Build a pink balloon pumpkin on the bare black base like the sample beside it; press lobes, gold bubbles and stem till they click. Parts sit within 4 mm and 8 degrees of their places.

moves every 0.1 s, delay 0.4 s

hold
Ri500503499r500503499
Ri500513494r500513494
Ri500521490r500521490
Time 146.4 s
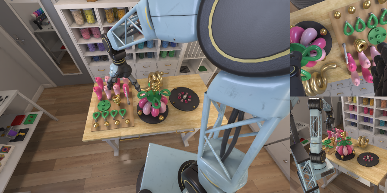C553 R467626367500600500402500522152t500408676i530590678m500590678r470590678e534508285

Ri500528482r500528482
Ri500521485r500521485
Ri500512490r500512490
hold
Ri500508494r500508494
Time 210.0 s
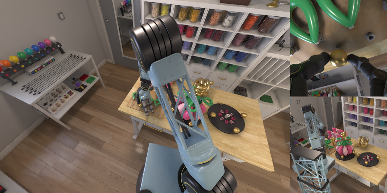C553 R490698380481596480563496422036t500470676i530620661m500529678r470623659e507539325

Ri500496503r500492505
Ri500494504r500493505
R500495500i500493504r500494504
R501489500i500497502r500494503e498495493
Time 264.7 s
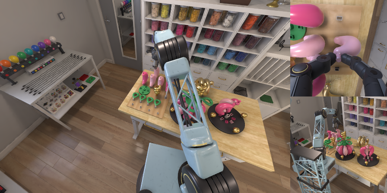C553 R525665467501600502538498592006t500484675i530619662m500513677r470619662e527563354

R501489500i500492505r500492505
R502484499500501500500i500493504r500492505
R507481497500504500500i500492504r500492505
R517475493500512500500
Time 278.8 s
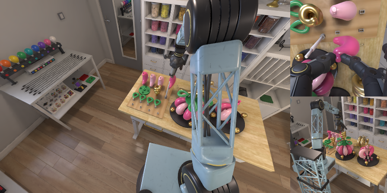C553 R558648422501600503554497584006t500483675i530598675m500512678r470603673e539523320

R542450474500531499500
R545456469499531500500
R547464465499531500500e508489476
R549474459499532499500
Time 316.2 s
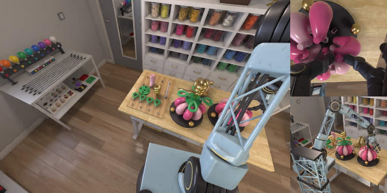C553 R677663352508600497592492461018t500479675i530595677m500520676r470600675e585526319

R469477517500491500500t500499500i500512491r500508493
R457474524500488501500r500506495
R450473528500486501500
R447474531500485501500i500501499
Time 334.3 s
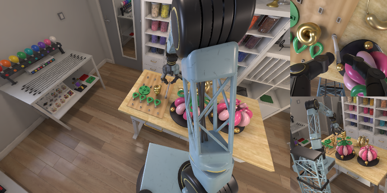C553 R548656406511599500599489501016t500479675i530625657m500518678r470625657e529521313

Rt500504500m500495500
Rt500501499m500496498r500499501
Rt500505497i500497503m500490495r500495505
Rt500509496i500493506m500484492r500493506
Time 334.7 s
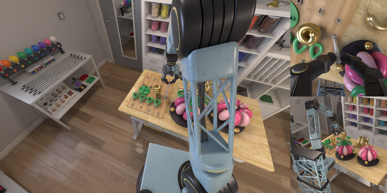C553 R548656406511599500599489501007t500483675i530625657m500514678r470625657e529521312

R500499500t500510496i500492506m500484493r500493506
R500495500t500510496i500492506r500492506
R500489500i500492506r500492506
R501484500i500492505r500492506
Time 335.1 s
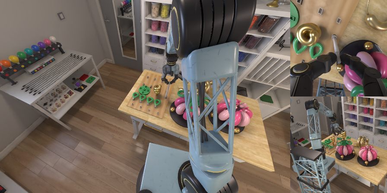C553 R548656406511599500599489501004t500484675i530624657m500512678r470624657e529521312

R501482499i500492505r500492505
R501479499i500492505r500492505e499495491
R502475500t500510496i500492505r500492505e500494489
R509466499i500492505r500492505e507491486
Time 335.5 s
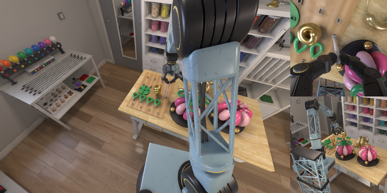C553 R548654406511599500599489501002t500485675i530615665m500511677r470615665e529520311

R519457497i500492504
R530449496
R536446495
R540446495i500496501
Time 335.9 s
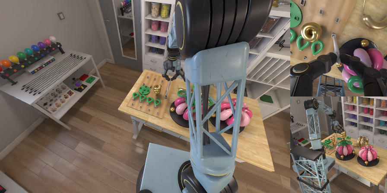C553 R548645406511599500599489501002t500485675i530605671m500511677r470605671e530518307

R542447494
R545449492
R547452491499501499500
R550457488
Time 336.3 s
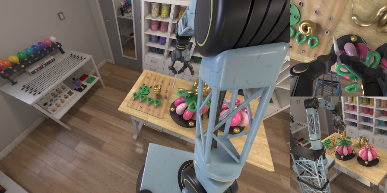C553 R559626405510599501599490501002t500485675i530597675m500511677r470600675e537512299

R552461485
R555466480
R557471476
R557476473
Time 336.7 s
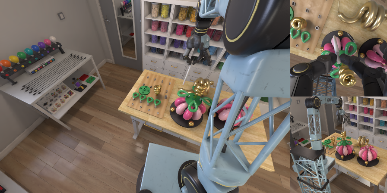C553 R580602402511599500599489500002t500485675i530594676m500511677r470600675e546508291

R558481470
R558486468
R559491468
R559497468
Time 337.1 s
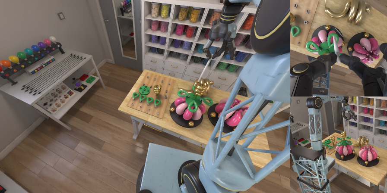C553 R600589394511599500599489500002t500485675i530594676m500511677r470600675e552506287

R559503468
R559509468e510502506
R559513469e510503511
R555520470e512504513
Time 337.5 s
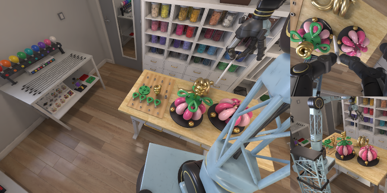C553 R624583382511599500599489500002t500485675i530594676m500511677r470600675e558505282

R551526471
R540534475
R528542481
R514554488
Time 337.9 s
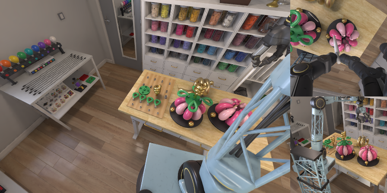C553 R649586369510599500599490500002t500485675i530594676m500511677r470600675e563506285

R505562493
R500567497
R499566499
R498560500
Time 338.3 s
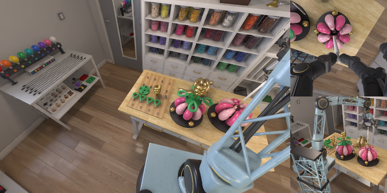C553 R666600358510599500599490500002t500485675i530594676m500511677r470600675e568508291

R498550500
R498535501
R499522501
R499510500
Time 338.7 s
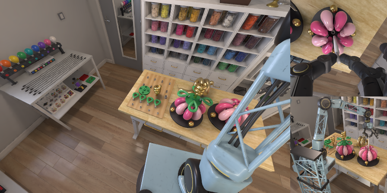C553 R668627356511599500599489500002t500485675i530594676m500511677r470600675e572511299

hold
hold
hold
hold
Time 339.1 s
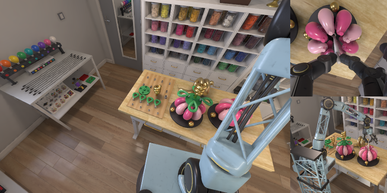C553 R668643356511599500599489500002t500485675i530594676m500511677r470599675e574515306

R501502500501500500500
R501504500501500501500
R501505500
R500505500
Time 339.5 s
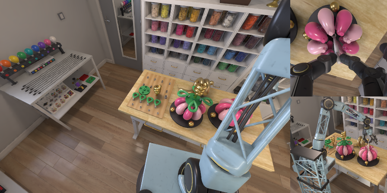C553 R668644356511599500599489500002t500485675i530594676m500511677r470599675e575515306

R499505500
R500505500
R500506500
R500506500
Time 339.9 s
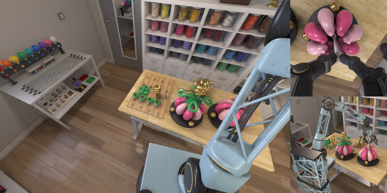C553 R668645356510599501599490500002t500485675i530594676m500511677r470599675e576516306

R500505500
R500505500
R500505500
R500505500e499503505
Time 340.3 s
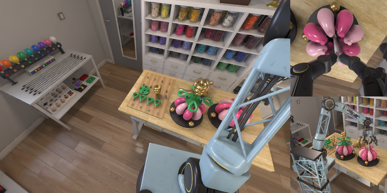C553 R668648356510599501599490500002t500485675i530594676m500511677r470599675e576516307

R500505499
R499506500
R500505500
R500505500
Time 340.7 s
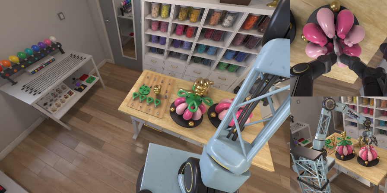C553 R668650356510599501599490500002t500485675i530594676m500511677r470599675e576517309

R500505500
R500505500
R500505500
R500505500
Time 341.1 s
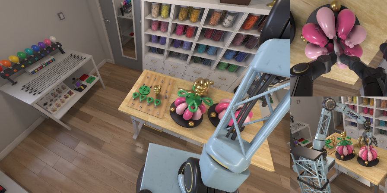C553 R668652356510599501599490500002t500485675i530594676m500511677r470599675e577518310

hold
R500500500
hold
hold
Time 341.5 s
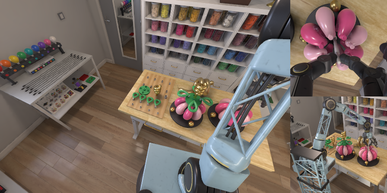C553 R668654356510599501599490500002t500485675i530594676m500511677r470599675e577518311

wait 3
Rm500486494
R500500500t500505498m500493497
R500499500t500499500m500499500
Rm500501500
R500499500t500499500
R500499500t500499500m500501500
Rt500498500i500504498m500502500r500503498
R500499500t500494500i500507497m500507500r500506497
Rt500492500i500515492m500508500r500514491
Rt500494500i500521488r500514491
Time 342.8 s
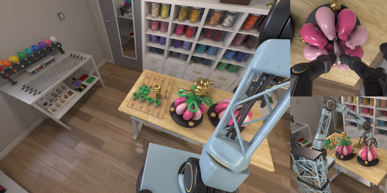C553 R668654356510599501599490500006t500484675i530594676m500513678r470599675e577518311

Rr500511492
Ri500513491r500512491
Ri500509493r500510492
Ri500507494r500508493
R500499500i500505496
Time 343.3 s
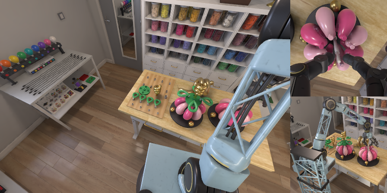C553 R668654356510599501599490500021t500477675i530612667m500521678r470613667e577518311

R500494500
R500489500r500504497
R499484499
R498482501r500503497
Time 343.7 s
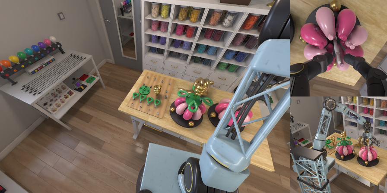C553 R668654356510599501599490500022t500476675i530622659m500521678r470623659e577518311

R489481507
R477481514500499500500t500498500m500503500
R463479523t500494500m500506500
R452478530501498501500t500491500m500509500
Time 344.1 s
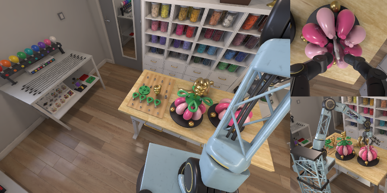C553 R668649356510599501599490500022t500476675i530625657m500521678r470624657e576516308

R446479534501498501500
R444481535501498501500
R442484535501497501500
R441487536501497501500
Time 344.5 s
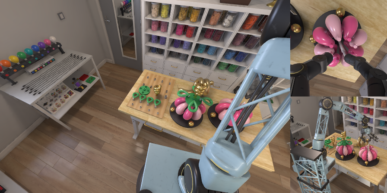C553 R659642362511599501599489501026t500475675i530625657m500524678r470625657e570514304

R440493534501497501500
R439499534501497501500
R439506533501496501500
R440512531502496501500e480504509
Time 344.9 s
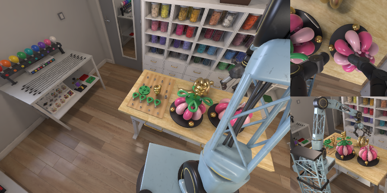C553 R633633378510599504599490504040t500467675i530625657m500531678r470625657e558510297

R440518529502496502500e480506511
R440523527502495502500e481507513
R441525526503494502500e482508513
R441525526503494502500
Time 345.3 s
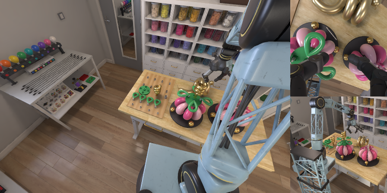C553 R607633391509599505599490509040t500467675i530625657m500531678r470625657e550511299

R440522527503494502500
R439520528503493502500
R440519528503493502500
R440518529503493502500
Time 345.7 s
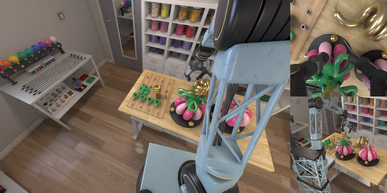C553 R585641401507599508599492515040t500467675i530625657m500531678r470625657e544513303

R441519529503494502500
R441520530503494502500
R441523527503495503500
R441527524503495503500
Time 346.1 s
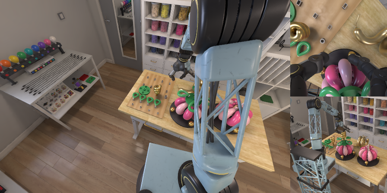C553 R560650413504599512597493524040t500467675i530625657m500531678r470625657e536518310

R443532519502496502500
R444537515502496501500
R447543507502497501500
R453547500502498501500
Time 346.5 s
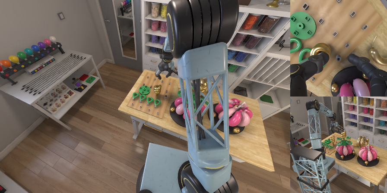C553 R535659425500599515595495532040t500467675i530625657m500531678r470625657e527525319

R461546494
R471542492501499501500
R482532493
R492520496
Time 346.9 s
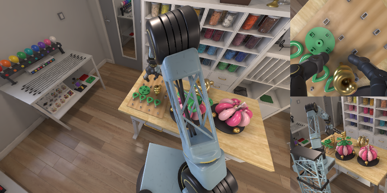C553 R511674431498599517593495537040t500467675i530625657m500531678r470625657e516536327

R498509498
hold
hold
hold
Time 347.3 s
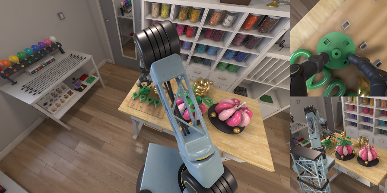C553 R498691428497598517592496538040t500467675i530625657m500531678r470625657e508544332

hold
R501506500
R502512500t500501500m500498500
R502516500t500504500m500495500
R501515500t500508500m500492500
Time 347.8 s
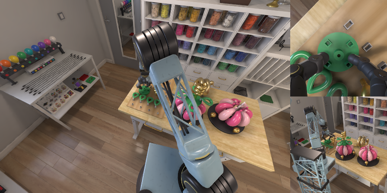C553 R497694428497598518592496538040t500467675i530625657m500531678r470625657e508545332

R501509500t500510500m500490500
Rt500502500i500499500m500496499r500499501
Rt500506499i500497503m500490497r500495504
Rt500511497i500493506m500483494r500493506
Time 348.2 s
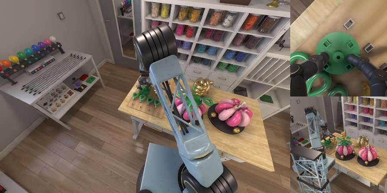C553 R498698428497598518592496538038t500468675i530625657m500529678r470625657e508547334

Rt500514496i500492506m500479492r500493506
Ri500491507r500492506
Rt500512496i500492506m500480492r500492506
Ri500496503r500492506
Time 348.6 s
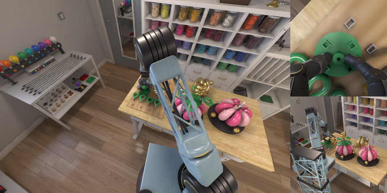C553 R498700428497598518592496538024t500474675i530623658m500521677r470624658e508548336

Rr500492505
Rr500492505
R500500499r500492505
R500495499i500499500r500492505
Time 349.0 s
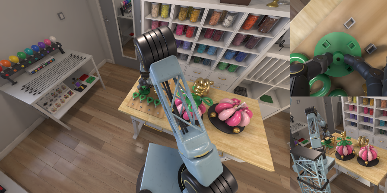C553 R498700428497598518592496538019t500477675i530610669m500519677r470614665e508548336

R500488500t500510497m500484494r500493504
R502477505t500505499i500499500m500490497
R506468510t500504499i500495503m500493498e501489490
R513456515i500493504r500498501
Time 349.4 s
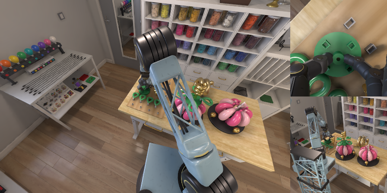C553 R498700428497598518592496538018t500477675i530609670m500519677r470605671e508548336

R520446518t500507498m500490497
R530442515t500508498m500488496
R538444509t500509497i500498501m500485495r500499500
R545450499t500511496i500498501m500483493
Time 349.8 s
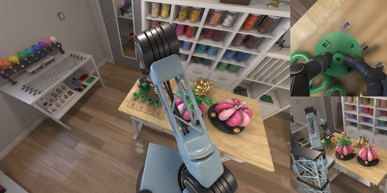C553 R499692430497598518592496538020t500476675i530606671m500519677r470599675e508545332

R551455490t500512496m500481493
R556461482t500513495m500481492r500498500
R557466477i500499500m500480492
R558471474
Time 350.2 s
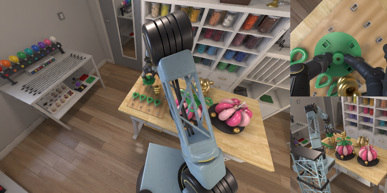C553 R512666436497598518592496538019t500477675i530600674m500519677r470597676e519533325

R558475472
R559477471i500497501
R559478470
R559479469
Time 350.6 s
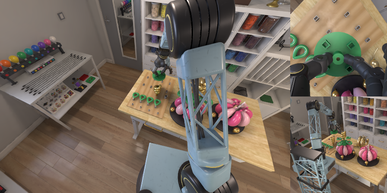C553 R535651428497598518592496538018t500477675i530598675m500519677r470595676e532521315

R559480469
R560479470499501500500t500512496m500482493
R560478471t500510497i500499500m500484494r500500501
R559477472t500512496m500482493
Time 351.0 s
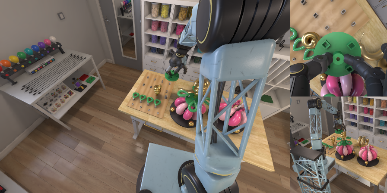C553 R557642418497598519592496538018t500477675i530596676m500519677r470594676e541515307

R558476472t500510497m500484494e514492481
R559477471t500512496m500482493r500499500
R559481469t500511496m500484494
R560488468t500512496m500482493
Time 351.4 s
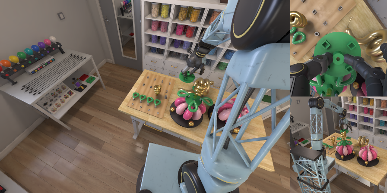C553 R585632404496598518593497537019t500477675i530595676m500519677r470595676e554508294

R561495466t500513495m500480492
R560503466
R559508465
R558513464
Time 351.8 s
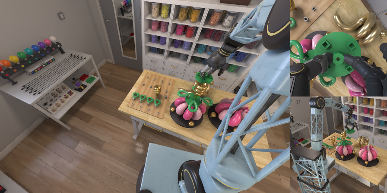C553 R606624393496598518593496538018t500477675i530594676m500519677r470594677e558507289

R557516464
R556519465
R555521466
R549521469
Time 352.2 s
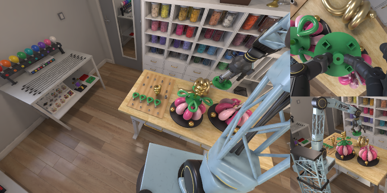C553 R634625377496598518593497538018t500477675i530594676m500519677r470594676e567507288

R541520474e520510515
R527516482e514508512
R515512490
R506506496t500512496m500482493
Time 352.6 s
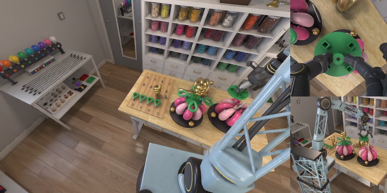C553 R657633363496598518593497538018t500477675i530594676m500519677r470594676e577510294

Rt500507498i500499501m500488496
R500499500t500505498m500492497
hold
hold
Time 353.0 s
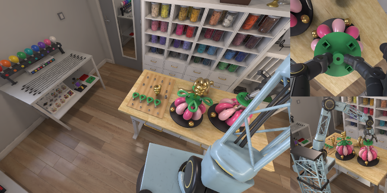C553 R667639356496598518593497538018t500477675i530594676m500519677r470594676e581513297

Ri500501500m500491497
R500501500
R501502499
R501504499
